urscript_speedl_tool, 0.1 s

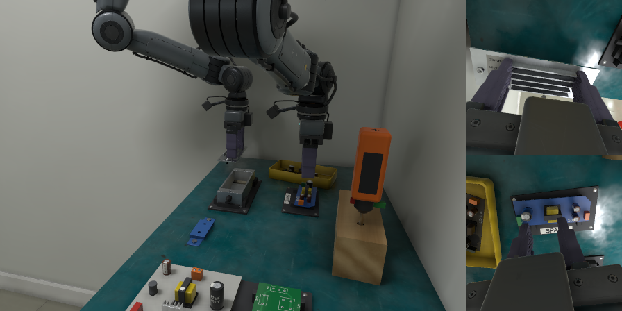R 179 250 705, 2 100 1, -18 1 -98, 34. L 11 269 923, -1 100 0, -24 0 -97, 80. Base. Camera 326, 0 30 95, 100 -2 0

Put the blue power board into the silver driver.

speedl(in_tool([0.000, 0.050, 0.000, -0.02, -0.05, 0.34]), a=5) # right
rq_move(162) # right
speedl(in_tool([0.000, 0.000, 0.000, 0.00, 0.00, 0.00]), a=5) # left
rq_move(66) # left
set_base([0.000, 0.000, 0.00])
